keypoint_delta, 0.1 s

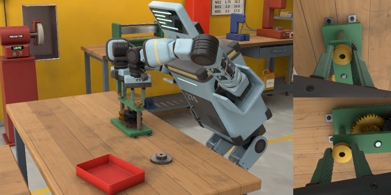R -120 498 1862, 0 100 0, 58 0 -82, 30. L -38 498 1696, 1 100 1, -99 1 -13, 30. Base. Camera 643, 0 27 96, 100 0 0

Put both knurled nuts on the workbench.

R500498500517500474482500523 L500498502530500502470500494 B500500500
